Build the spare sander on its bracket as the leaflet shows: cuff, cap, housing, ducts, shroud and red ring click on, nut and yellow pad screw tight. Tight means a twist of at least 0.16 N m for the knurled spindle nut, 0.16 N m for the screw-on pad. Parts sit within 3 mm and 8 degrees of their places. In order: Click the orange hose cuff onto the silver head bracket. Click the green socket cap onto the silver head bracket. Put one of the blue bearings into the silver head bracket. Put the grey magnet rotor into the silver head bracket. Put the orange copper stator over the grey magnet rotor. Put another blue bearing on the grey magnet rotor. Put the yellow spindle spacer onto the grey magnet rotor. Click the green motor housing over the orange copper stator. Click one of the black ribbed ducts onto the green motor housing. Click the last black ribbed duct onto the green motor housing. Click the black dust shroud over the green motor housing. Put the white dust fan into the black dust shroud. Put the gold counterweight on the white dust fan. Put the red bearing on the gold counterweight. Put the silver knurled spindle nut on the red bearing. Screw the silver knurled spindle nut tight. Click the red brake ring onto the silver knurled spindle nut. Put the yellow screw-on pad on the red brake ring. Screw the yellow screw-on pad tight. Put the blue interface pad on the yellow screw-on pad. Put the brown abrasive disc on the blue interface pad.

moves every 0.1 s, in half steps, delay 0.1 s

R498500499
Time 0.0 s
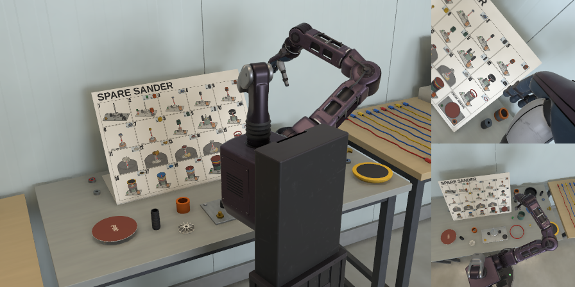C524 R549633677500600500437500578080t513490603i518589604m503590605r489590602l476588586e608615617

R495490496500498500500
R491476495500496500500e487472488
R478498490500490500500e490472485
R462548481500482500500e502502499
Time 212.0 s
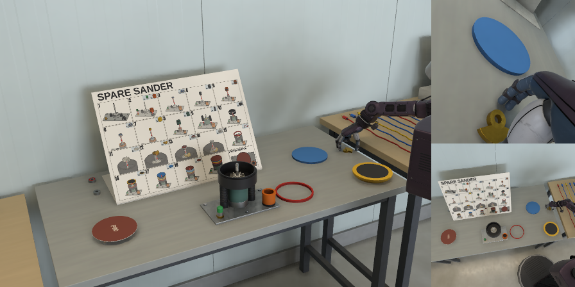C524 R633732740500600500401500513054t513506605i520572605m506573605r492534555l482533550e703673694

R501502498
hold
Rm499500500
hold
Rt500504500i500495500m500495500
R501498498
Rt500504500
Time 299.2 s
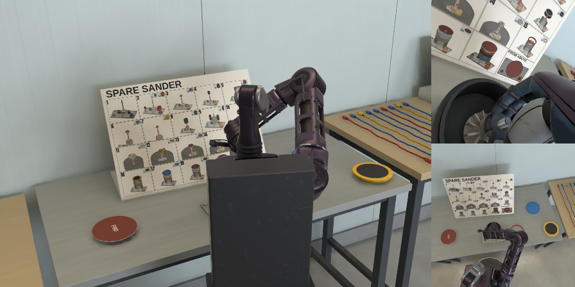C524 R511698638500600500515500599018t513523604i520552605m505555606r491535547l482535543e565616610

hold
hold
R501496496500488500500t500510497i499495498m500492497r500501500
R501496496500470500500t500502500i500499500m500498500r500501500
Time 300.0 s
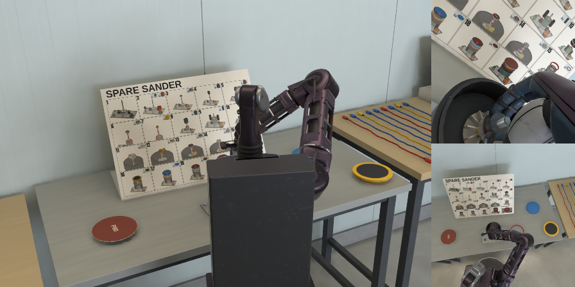C524 R512697637500600500469500595024t514520605i521555606m505558606r491535547l482535542e574618609

R499500498500396500500t500499500i500502500e570534494
R499498498502410501500
R496498499502420501500e543550510
R496498499501420502500i499502500r500499503l500500502e551594524
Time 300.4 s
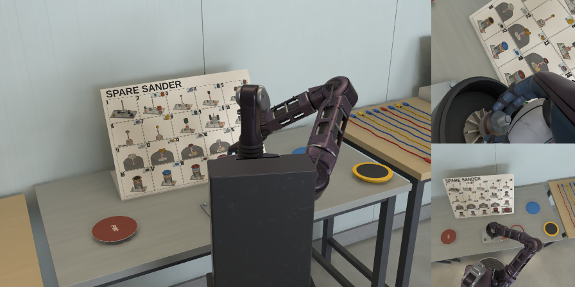C524 R512697637501600500417501555028t513519605i521558606m505561606r491535547l482535542e588624608

R500500500499418502500t499500500m500499499l500499503
R502500501500414500500r500499506l501498505
R498500499500402500500l500499503
R497500497500390500500l501498503
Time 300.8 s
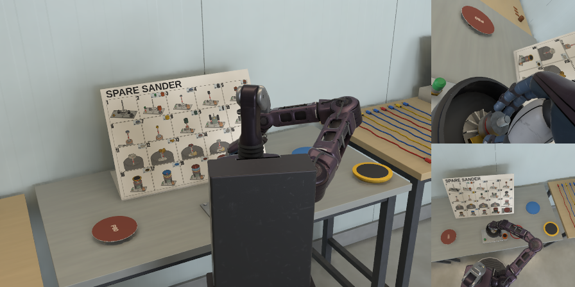C524 R512697637501600501400501502029t513518605i520560606m505560605r492534552l482534546e595641613

R499500498498384499500r500500502l500499502
R499500498500390500500r500500502l501499502e426520536
R499500498500404500500e425486525
R497498497500428500500i500499500l500500501e434464515
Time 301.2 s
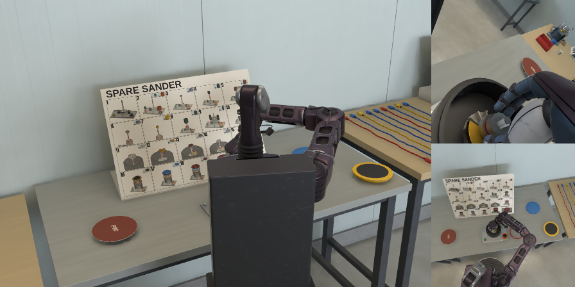C524 R512697637499600500426499433029t512518605i520560606m505560605r492533555l482533549e585652621

R498498499501462498500l500500501
hold
hold
hold
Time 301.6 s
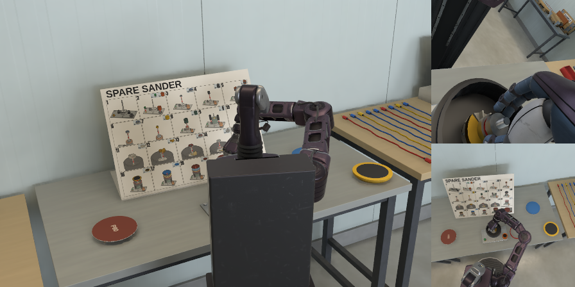C524 R512697637500600500445499417028t512518605i520559606m505560605r492534555l482532550e577648623

Rt500503500i500496500m500498500
R497500497502504501500t500505500i500494500m500495500
R497500497500508500500t500505500i500493500
R499498498500516500500t500501500i500493500m500495500
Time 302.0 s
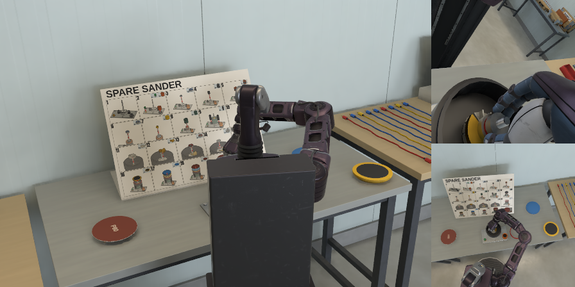C524 R512697637500600500443500418023t513521605i520555606m505557605r492534555l482532550e577648623

R499498498500544500500t500499500i500498499m500495500e533484486
R499500498502578499500t501504499i500496499m500499499
R499500498502604499500t501513497i499494498m500497498r500500499l500501499e568460463
R498498499500614500500t502518495i498490497m500493496r500500497l501500498e560446456
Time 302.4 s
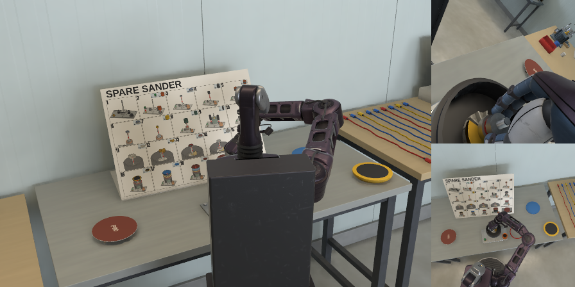C524 R512698637501600501417501444020t512521605i520553606m505555605r492534555l482533550e583645620

R498498499499620502500t502518494i498489496m500490496e537414448
R496498499501616502500t502517495l501500498
R496498499501588502500r500500498l500500498
R498496499501556502500r500500498e450404457
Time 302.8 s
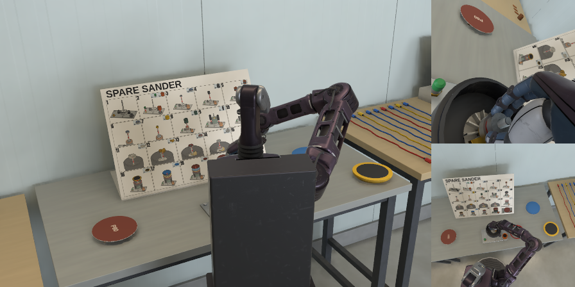C524 R512698637501600500401501511018t512523604i521552605m506555605r492533553l483533548e590629611

R500498500500538500500i498491497m499491497r500500498l500500498
R500498500501536498500e441434467
R501498498501536498500t503517495r500500498l500501498e461458477
R501498498500536500500e477476485
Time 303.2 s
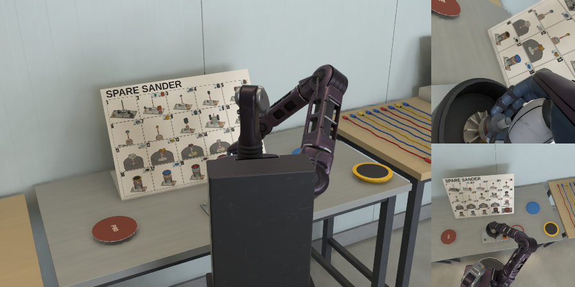C524 R511698637500600500411500546018t512523604i521552605m505555605r492533551l482533545e579613604

R501500498500546500500e504502501
R501500498500566500500r500501498l500501499e527532522
R500498500502588501500e529554539
R500496500502604501500e498552545
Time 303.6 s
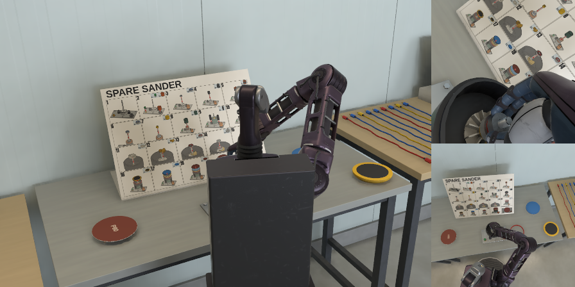C524 R511698637500600499434501575017t512524604i521552606m505556605r492534548l482534544e578613604

R500496500502612501500
R499496498502606501500
R499496498500588500500i497489496r500501499l500501499e416480502
R499496496500554500500
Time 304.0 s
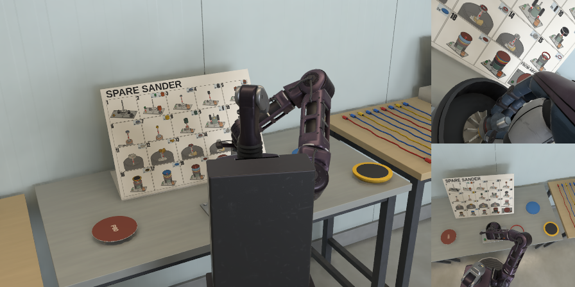C524 R512698638500600500492500600018t513523604i521552606m505555605r492534548l482535544e572618610

R501496496
hold
R501496496500500500500
hold
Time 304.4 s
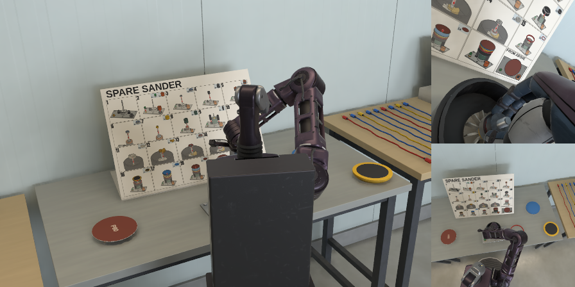C524 R511698638500600500516500599018t513523604i520553606m505555605r492535547l482536543e565616610

R501498496500496500500t500510497i499493498m500494498r500501500
R501498496500484500500t500502500i500499500m500499500r500501500
R501498496500462500500t500498500i500502500m500502500r500499500e535500495
R499498496498428499500t500496500i500504500m500504500r500499500
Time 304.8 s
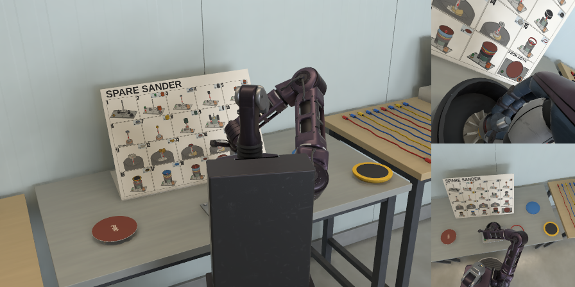C524 R512698638500600501509499600020t514522605i520554606m505556606r492536547l482536543e565617610

R499498496498400499500t499496500i500504500m500505500
R501500496498384499500e609544497
R501500498500388500500t500499500m500501500
R499500498499402502500i499503500r500500501l500500501
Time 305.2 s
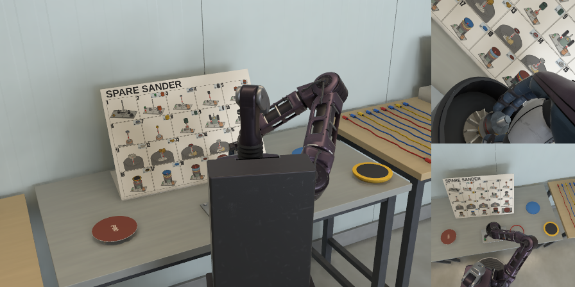C524 R512698637501600499446501584028t513518605i520558606m505561606r492535547l482536543e581621609

R496498499501414502500e542528497
R496498499501420502500r500499503e546562513
R498498501501420502500t499500500i500500499r500499503l500499503e548600528
R502500501499418502500r500499506l501498505
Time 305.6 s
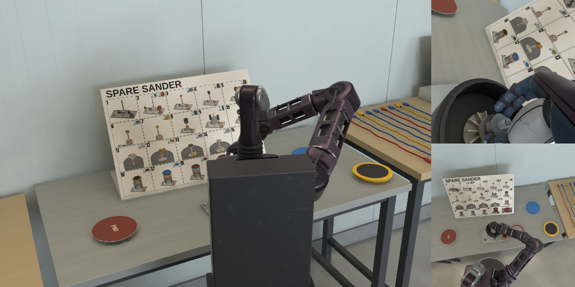C524 R511697637501600500408500540029t513519605i519561606m505560606r492534549l481535544e591628609

R500500500500410500500
R499500498500398500500l500499503
R497500497500390500500
R499500498500384500500r500500501l500500501e435544540
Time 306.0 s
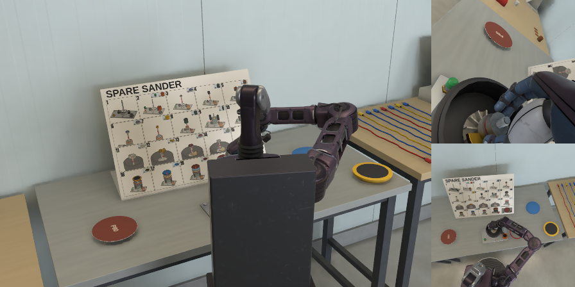C524 R512697637500600500403500477029t513519605i519560605m505560606r492533554l482533549e594646616

R497500497500394500500l501499501e424510533
R497500497500412500500e423474522
R498500499501440498500e441464511
R500498500502470499500
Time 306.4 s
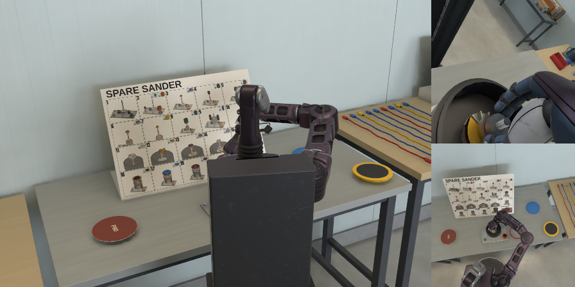C524 R512698637499600499438499421029t513519605i519560605m505560606r492533555l482533550e581650622

hold
hold
hold
Rt500505500i500496500m500494499
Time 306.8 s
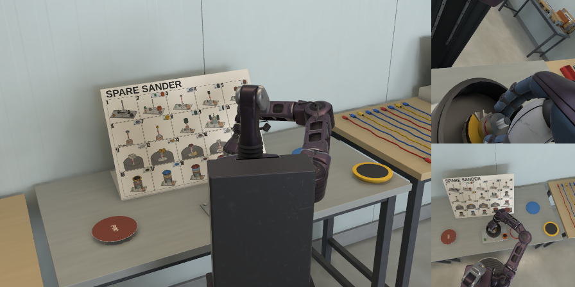C524 R512697637499600500444500417029t513519605i519560605m505560606r492533555l482532550e577647623

R497500497500504500500
R497500497500506500500t500505500i500496500m500494500
R499498498500514500500t500500499i500496500m500495500
R497498497501544498500i500496500m500501500
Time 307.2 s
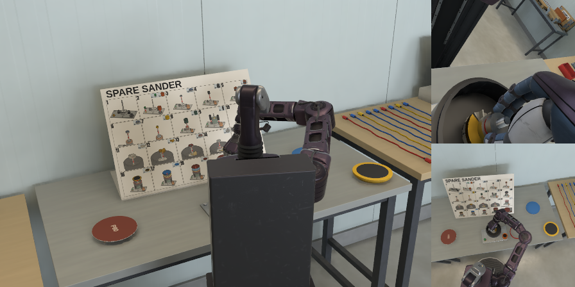C524 R512697637500600500442500419022t512521605i519556605m505555606r492533555l482532550e577647623

R499500498501580498500i500495500m500501499e559478475
R501500498500606500500t500502500i501500500m500498499e571460461
R499498498501616502500t501509499i500497499m500494499
R496498499501618502500t501515497i499494498m499490497r500500498l500500498e537414448
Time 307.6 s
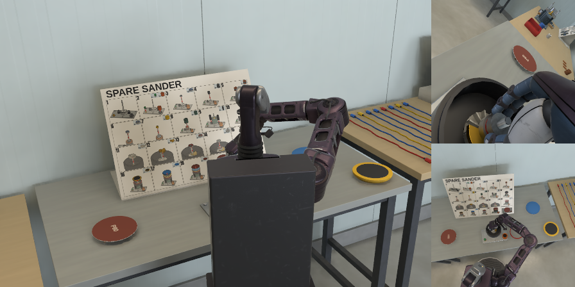C524 R512698637501600500408501462022t512521604i520554606m506557606r492533555l482532550e587643618

R496498499502614501500t502517495i498492497m499488496
R498498499499588502500r500500497
R498498499499556502500t501517495i499492498m500488496l501500498
R500498500500540500500r500500498
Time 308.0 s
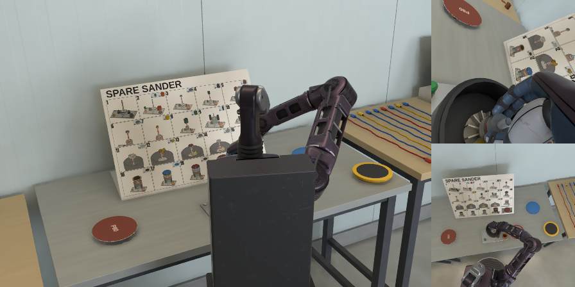C524 R511698637500600500404500529018t513523604i520552605m505555606r492533553l482533548e587624608

R500498500502536499500r500500498l501501498e439432467
R501498498501534498500t500517495m499488495r500500498l500500498e455454475
R501498498500534500500e477478485
R501500498498542499500r499500498l500500498e500500500
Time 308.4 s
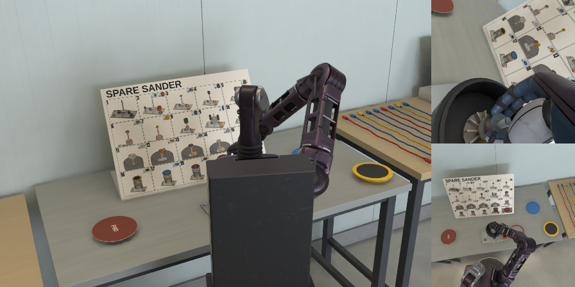C524 R512698637500600500414500551018t513524604i521553605m505556606r492533550l483533545e577611602

R499500498500564500500e526530520
R500498500502586501500e529552537
R499498502502604501500e502554546
R500498500502614501500t501515495r500501499l500501499
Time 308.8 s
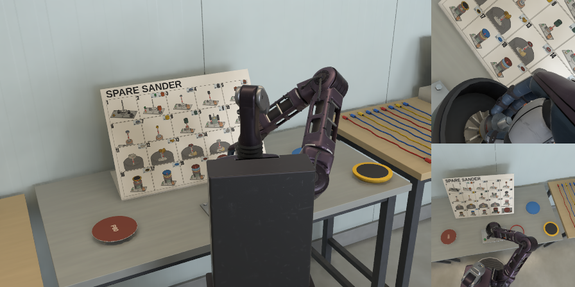C524 R511698637500600500446500584017t513524604i521553605m505556606r492533549l482533544e580615605

R501498498502604501500
R499498498500588500500e416478502
R501496496500558500500
R501496496
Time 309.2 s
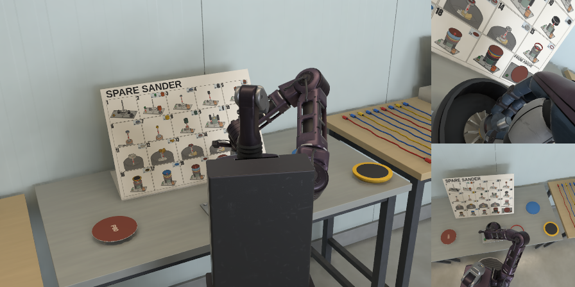C524 R511698638500600500510500600018t513523604i521552605m505555606r492534548l482534543e568617610

Rm500487495r500501499l500501500
R501498496500500500500
hold
hold
R501496496500488500500t499511497i499495498m500492497r500501500
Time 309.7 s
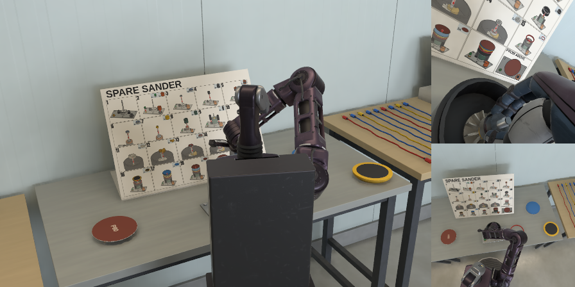C524 R511698638500600501516499599018t513523604i521552605m506555606r492535547l482535543e564616610

R501496496498470499500t500503500i500499500m500498500r500501500
R501498496498436499500t500498500i500502500m500502500r500499500
R499498496500406500500t499496500i500503500m500504500r500499500e587518493
R499498496500388500500t499496500i500504500m500505500e604534493
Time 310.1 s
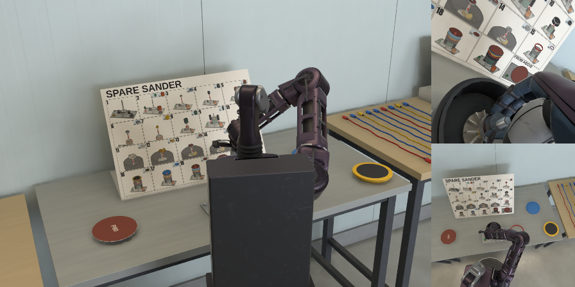C524 R511698638500600500496500600020t514522605i521554606m506556607r492535547l482535543e570617610

R499500496500386500500m500503500
R499500498500398500500t500499500i500502500e570534494
R499500498499410502500t500501500
R496498499499418502500t500501500i500502500m500501500r500500502l500500501e545550508
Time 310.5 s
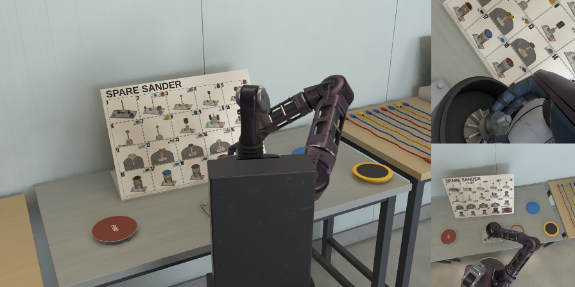C524 R512698637501600500436501577027t513519605i521558606m506560606r492534547l482535543e586623608

R496498501501420502500i499502500m500500499r500501504l500500503e551592524
R500498500499420502500t499500500r500500504l500499503
R502500501500414500500l501498504
R498500499500402500500r500500502
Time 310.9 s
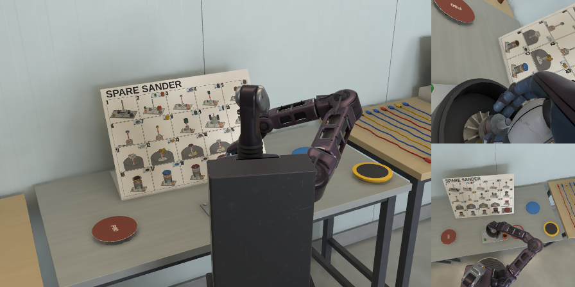C524 R512697637500600500403500525028t513519605i520560606m506560606r492535550l482535545e595637612

R497500497500390500500r500500502l500500501
R499500498500386500500l500500501
R499500498500388500500r500500502l500500501e426522536
R499500498500404500500e425486525
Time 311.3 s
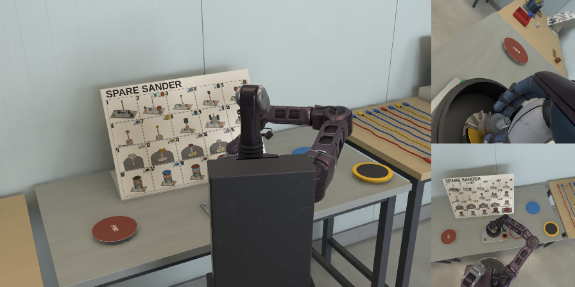C524 R512697637500600500411500455028t513519605i520560606m506560605r492535553l482533548e589652619

R497498497500428500500l500500501e436464514
R498498499501460498500r500500501l500500501
Rl500500501
Rr500499501
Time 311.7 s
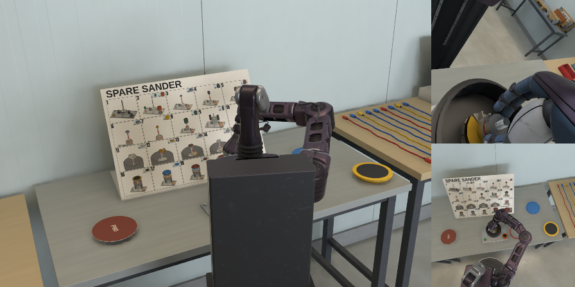C524 R512697637500600499444499417028t513519605i520560606m506560605r492535554l482533549e577648623

hold
Rt500503500i500496500m500497500
R497500497502502501500t500505500i500494500m500495500
R499500498502504501500t500505500i500494500m500495500
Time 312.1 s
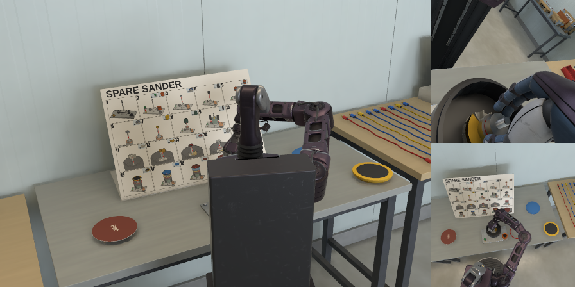C524 R512697637500600500445500417027t513519605i520559606m506560605r492534555l482533550e577648623

R499498498500506500500t500500499i500493500m500494500
R497498497500510500500t500499500i500493500m500497500
R497500497500534500500t501507499i499496499m499497499e528490489
R499500498500568500500t501516496i499495497m499495497r500500498l500500498
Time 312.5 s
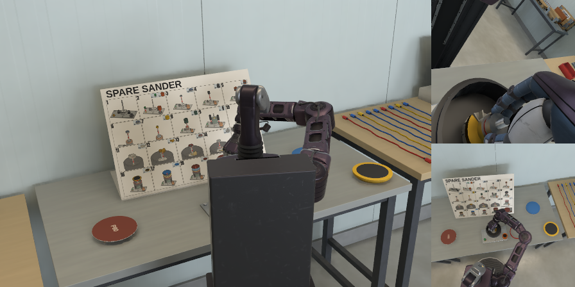C524 R512697637500600500442500419021t512520605i521553606m506555606r492534555l482533550e578648623

R500500500500598500500t502523493i498493496m499493496e570466465
R498498499502612501500t502518495i499494497m500494497r500500497l501500498
R497498497502618501500i498492498m500492497l501501498e545418448
R497498497502618501500t503517495i498490497m500490496r500500498
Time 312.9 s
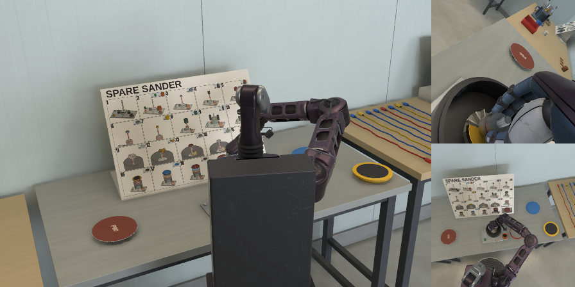C524 R512698637501600500406501465018t512524604i520554605m505555605r492534553l482533548e589642617

R497498497499596502500r500500498l500500498
R497496497499566502500r500500498l500500498
R498498499499542502500t503518494r500500498
R498498499500536500500
